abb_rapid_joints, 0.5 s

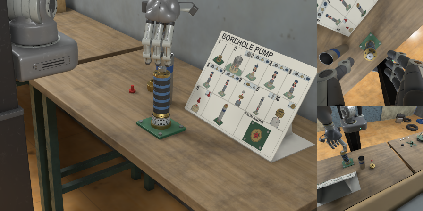R joints -39 18 -74 131 10 54 75, 392 -180 263, 0 0 -100, -78 -63 0, 91, tips 0 -58 176, 30 56 178, 0 56 178, -30 56 178. Torso joints 794. Base. Camera -523 -1358 806, 55 71 -44, 80 -60 2
MoveAbsJ [-38.5,18.2,-73.7,130.9,10.2,54.3,74.5], vmax, fine, tool0;
g_MoveTo 90.8;
Set_thumb [0.0,-58.2,176.1];
Set_index [30.3,56.1,178.0];
Set_middle [0.0,55.9,178.0];
Set_ring [-30.3,56.0,178.2];
Set_torso [794.3];
Set_base [0.0,0.0,0.0];

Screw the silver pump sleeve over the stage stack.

MoveAbsJ [-45.4,13.2,-74.4,128.0,1.3,58.6,69.7], vmax, fine, tool0;
g_MoveTo 91.4;
Set_thumb [0.0,-58.4,176.0];
Set_index [30.3,56.3,178.0];
Set_middle [0.0,56.7,178.0];
Set_ring [-30.3,56.4,178.2];
Set_base [-0.1,0.0,0.0];
